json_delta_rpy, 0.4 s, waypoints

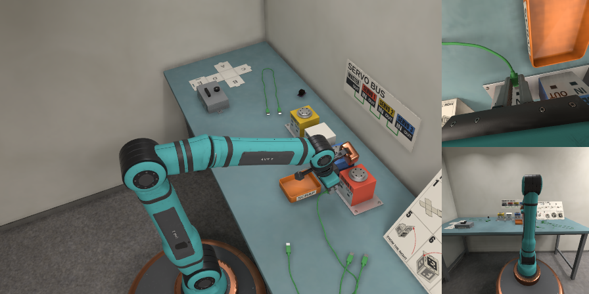R 570 -83 862, 25 -2 -97, 9 100 0, 14. Base. Camera -64 -803 2000, 24 68 -69, 89 -43 -12

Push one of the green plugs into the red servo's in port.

{"arm": {"position": {"x": 1.7, "y": -0.2, "z": -2.1}, "rotation": {"roll": 0.0, "pitch": -0.1, "yaw": -0.2}, "grip": 0.00}}
